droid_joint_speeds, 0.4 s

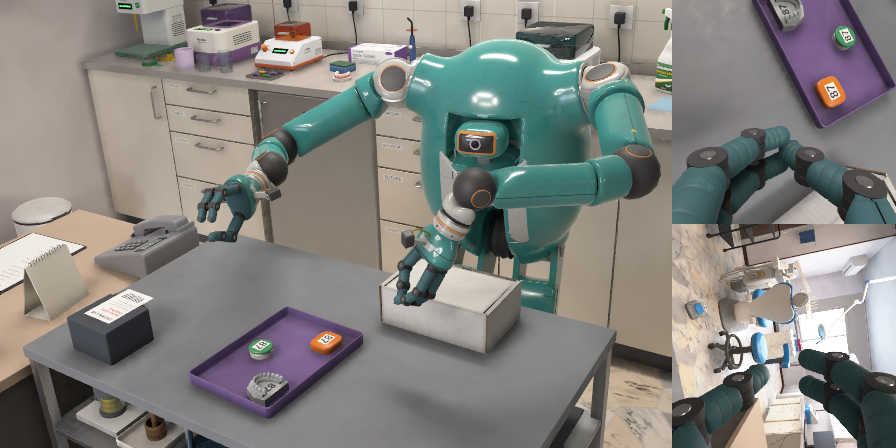R joints 40 59 -21 103 6 -36 65, 675 -334 267, 99 6 -10, 10 -11 99, 22, tips 0 -20 146, 12 19 147, -12 19 147. L joints 83 39 -60 77 -94 64 -76, 597 8 147, 22 -48 -85, -63 -73 25, 0, tips 0 5 144, 12 -4 146, -12 -3 146. Torso joints 471. Base. Camera 1722 507 853, -80 -44 -41, -46 89 -7

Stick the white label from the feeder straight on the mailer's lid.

[-0.08, 0.02, 0.09, -0.10, -0.63, 0.35, -0.28, 0.83, 0.000, 0.000, 0.000, 0.000, 0.000, 0.000, 0.000, 0.000, 0.000, 0.00, 0.00, 0.00, 0.00, 0.00, 0.00, 0.00, 1.00, 0.000, 0.000, 0.000, 0.000, 0.000, 0.000, 0.000, 0.000, 0.000, 0.000, 0.001, -0.001, 0.000]
